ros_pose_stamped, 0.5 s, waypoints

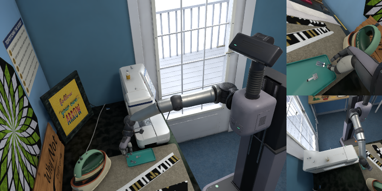R 661 -243 65, -13 24 -96, 91 41 -2, 4, tips 13 27 104, 13 51 105, 5 36 63, -8 34 56. Base. Camera 837 703 1127, -26 -78 -57, -92 37 -10
pose: {position: {x: 0.6611, y: -0.2430, z: 0.0646}, orientation: {x: -0.540, y: -0.830, z: -0.068, w: 0.122}}
gripper: {position: 0.0040}
thumb: {thumb_x: 0.0126, thumb_y: 0.0272, thumb_z: 0.1041}
index: {index_x: 0.0132, index_y: 0.0514, index_z: 0.1051}
middle: {middle_x: 0.0054, middle_y: 0.0364, middle_z: 0.0627}
ring: {ring_x: -0.0084, ring_y: 0.0337, ring_z: 0.0556}
base: {forward: 0.0000, left: 0.0000, turn_left: 0.000}

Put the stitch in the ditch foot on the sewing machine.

pose: {position: {x: 0.6564, y: -0.2296, z: 0.0253}, orientation: {x: -0.558, y: -0.818, z: -0.071, w: 0.120}}
thumb: {thumb_x: 0.0125, thumb_y: 0.0272, thumb_z: 0.1041}
index: {index_x: 0.0134, index_y: 0.0511, index_z: 0.1049}
middle: {middle_x: 0.0049, middle_y: 0.0364, middle_z: 0.0625}
ring: {ring_x: -0.0084, ring_y: 0.0338, ring_z: 0.0561}
